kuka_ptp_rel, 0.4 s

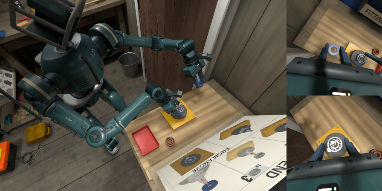R joints 70 1 -71 79 -136 73 38, 558 131 95, 50 35 -79, 57 -82 0, 62. L joints 61 44 -39 94 -125 88 20, 603 277 170, 55 -10 -83, -19 -98 0, 34. Torso joints 365. Base. Camera 666 -283 792, -37 46 -81, 84 53 -8

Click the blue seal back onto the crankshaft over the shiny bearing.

R: PTP_REL {A1 1.45, A2 -0.01, A3 0.97, A4 0.48, A5 1.20, A6 1.55, A7 -0.22}
R: GRIP(62.2)
L: PTP_REL {A1 0.02, A2 -0.06, A3 -0.04, A4 0.06, A5 -0.05, A6 0.04, A7 0.10}
L: GRIP(0.6)
